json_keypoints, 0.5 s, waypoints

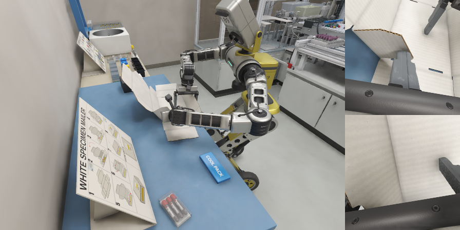R 376 114 789, 8 14 -99, 97 23 11, 110. L 462 270 841, 21 -84 -50, -97 -24 0, 0. Base. Camera 440 1047 1399, 1 -81 -59, -100 1 -3
{"right": {"points": [365.5, 98.1, 907.5, 312.7, 99.6, 781.7, 438.4, 129.4, 796.5]}, "left": {"points": [437.7, 370.4, 901.6, 452.7, 267.3, 841.1, 472.2, 272.1, 841.2]}, "base": [0.0, 0.0, 0.000]}

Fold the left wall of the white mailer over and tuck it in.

{"right": {"points": [368.4, 98.9, 898.2, 310.1, 99.3, 774.8, 435.9, 130.2, 783.8]}, "left": {"points": [445.5, 339.0, 898.2, 460.1, 235.7, 838.2, 479.6, 240.4, 838.2]}}
